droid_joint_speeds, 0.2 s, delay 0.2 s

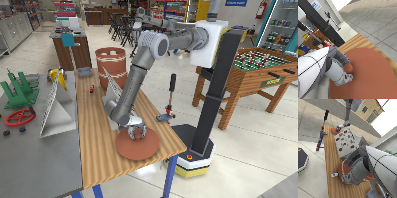R joints 81 32 -55 61 -69 84 119, 645 19 1189, 0 0 -100, -27 96 0, 36, tips 14 25 134, 25 77 136, 6 77 136, -11 43 71. L joints 39 97 -124 69 -17 66 -11, 159 705 852, 0 0 -100, 50 86 0, 28, tips 15 -30 134, 26 -75 136, 7 -74 135, -11 -45 62. Torso joints 811. Base. Camera -190 1180 1481, 43 -72 -54, -85 -53 4

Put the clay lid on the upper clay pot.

[0.00, 0.00, 0.00, 0.00, 0.00, 0.00, 0.00, 0.65, 0.000, 0.000, 0.000, 0.000, 0.000, 0.000, 0.000, 0.000, 0.000, 0.000, 0.000, 0.000, 0.13, 0.28, 0.06, 0.13, -0.24, 0.15, 0.10, 0.87, 0.000, 0.000, 0.000, 0.000, 0.000, 0.000, 0.000, 0.000, 0.000, -0.005, -0.005, -0.004, 0.001, 0.000, 0.000, 0.00]
